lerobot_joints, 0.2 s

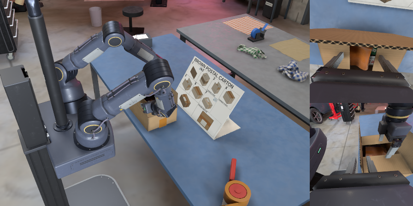R joints 18 42 10 118 53 43 -146, 389 -49 175, 0 87 -50, 100 -1 -2, 31. L joints -44 65 -45 87 29 50 -3, 505 60 114, -4 0 -100, -1 -100 0, 110. Torso joints 590. Base. Camera -162 -1078 1083, 40 68 -61, 86 -50 1
{"right_j1.pos": 17.8, "right_j2.pos": 41.6, "right_j3.pos": 9.5, "right_j4.pos": 118.2, "right_j5.pos": 53.4, "right_j6.pos": 42.9, "right_j7.pos": -146.3, "right_grip.pos": 28, "left_j1.pos": -44.3, "left_j2.pos": 65.4, "left_j3.pos": -45.2, "left_j4.pos": 86.8, "left_j5.pos": 29.2, "left_j6.pos": 50.1, "left_j7.pos": -3.5, "left_grip.pos": 100, "t1.pos": 590.2, "forward.pos": 0.0, "left.pos": 0.0, "turn_left.pos": 0.0}

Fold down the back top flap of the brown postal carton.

{"right_j1.pos": 17.2, "right_j2.pos": 43.8, "right_j3.pos": 11.1, "right_j4.pos": 118.2, "right_j5.pos": 55.4, "right_j6.pos": 40.1, "right_j7.pos": -147.7, "right_grip.pos": 28, "left_j1.pos": -44.1, "left_j2.pos": 65.5, "left_j3.pos": -45.1, "left_j4.pos": 86.7, "left_j5.pos": 29.2, "left_j6.pos": 50.1, "left_j7.pos": -3.6, "left_grip.pos": 100, "t1.pos": 590.1, "forward.pos": 0.0, "left.pos": -0.1, "turn_left.pos": 0.0}
